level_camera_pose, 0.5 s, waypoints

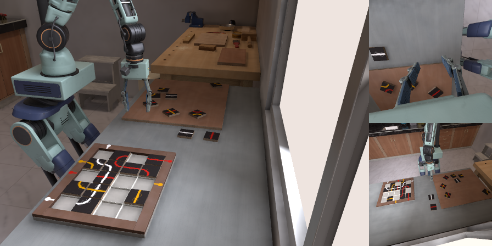R -176 484 1091, 0 100 0, -100 0 3, 70. Base. Camera 573, 1 45 89, 100 -2 0
R456621523500600500400500503070 B500500500

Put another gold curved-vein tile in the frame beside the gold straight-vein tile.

R463624572500600501400500497070
